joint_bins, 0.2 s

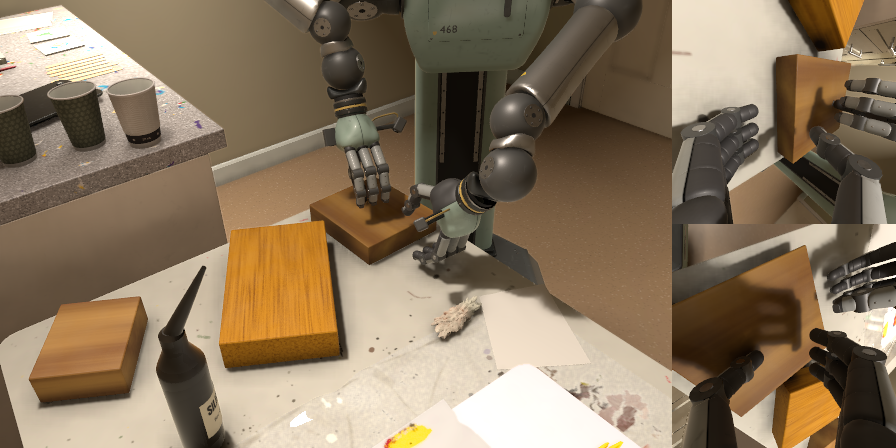R joints -42 128 32 138 -42 -17 142, 478 -226 812, 46 16 -87, 82 31 48, 52, tips 0 -33 144, 23 37 146, 0 37 146, -23 37 146. L joints 98 -7 -128 46 -33 72 -148, 564 -133 795, -48 -49 -73, -61 -42 68, 59, tips 0 39 145, 23 -37 146, 0 -37 146, -23 -37 146. Torso joints 564. Camera 1421 -173 1400, -82 -10 -56, -7 99 -7

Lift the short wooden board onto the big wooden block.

153 110 123 135 119 148 109 171 128 127 127 128 128 128 128 128 128 128 128 128 130 134 135 138 127 121 127 119 128 128 128 128 128 128 128 128 128 128 128 128 128
